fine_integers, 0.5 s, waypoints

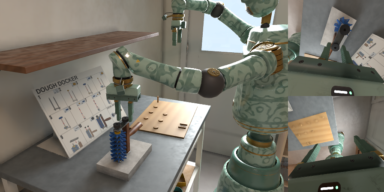R 495 -120 361, 0 0 -100, 0 -100 0, 110. L 519 540 180, -1 1 -100, 99 12 -1, 33. Base. Camera 179 1216 552, 34 -87 -36, -93 -36 -1
49514,-11999,36108,31412,4,-21,11000,51883,54012,18048,-20734,-23453,-7,3298,0,0,0

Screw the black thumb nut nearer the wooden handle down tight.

49521,-12016,36106,31415,4,-13,11000,51897,54000,18048,-5346,-30895,-91,3298,-4,-1,0
